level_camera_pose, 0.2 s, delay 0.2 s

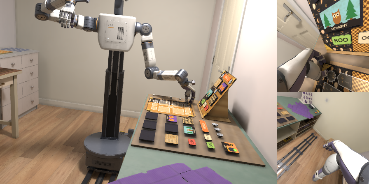R -425 39 1533, 0 100 0, 1 0 -100, 96, tips 15 -12 123, 21 106 124, 4 106 125, -13 107 122, -28 104 102. L 423 489 1668, 0 100 0, -82 0 -57, 23, tips 15 -28 124, 23 -66 125, 6 -66 125, -10 -40 66, -21 -39 60. Base. Camera 517, 3 26 96, 99 -10 0
R394510633500600500501500400096t500500500i500500500m500500500r500500500l500500500 L606622667500600500418500443023t500500500i500500500m500500500r500500500l500500500 B500500500

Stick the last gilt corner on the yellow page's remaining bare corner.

L608620669507600505418508443023
